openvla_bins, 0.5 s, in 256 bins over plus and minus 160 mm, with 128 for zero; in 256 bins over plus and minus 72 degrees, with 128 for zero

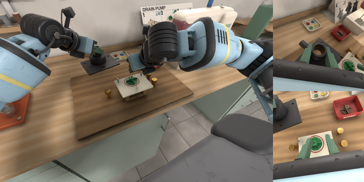R 1 -91 477, -30 10 95, 90 -31 31, 40. L -168 -170 495, 31 -9 95, 92 28 -28, 35. Base. Head -29 45. Camera 1307, 0 -71 -70

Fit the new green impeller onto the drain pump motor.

204 110 157 99 135 108 93 203 154 105 128 135 135 60 128 128 128 128 128
